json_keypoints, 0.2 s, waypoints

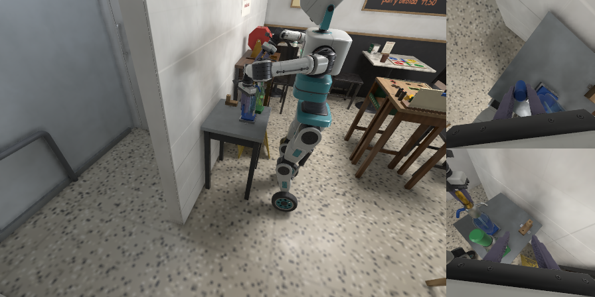R 425 -232 1026, 48 34 -81, 58 -82 0, 60. L 411 144 853, 1 0 -100, 72 -69 0, 31. Base. Camera 214 1318 1496, 21 -74 -64, -95 -30 4
{"right": {"points": [368.1, -272.8, 1122.8, 402.4, -199.4, 1025.7, 448.6, -265.0, 1025.5]}, "left": {"points": [410.5, 143.7, 973.3, 429.5, 126.2, 853.4, 392.9, 161.1, 853.2]}, "base": [0.0, 0.0, 0.000]}

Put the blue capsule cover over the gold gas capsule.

{"right": {"points": [368.1, -272.9, 1122.9, 402.4, -199.5, 1025.7, 448.5, -265.1, 1025.5]}, "left": {"points": [410.3, 137.9, 1026.6, 417.8, 131.2, 906.6, 403.3, 145.0, 906.6]}, "base": [-0.2, 0.0, 0.000]}
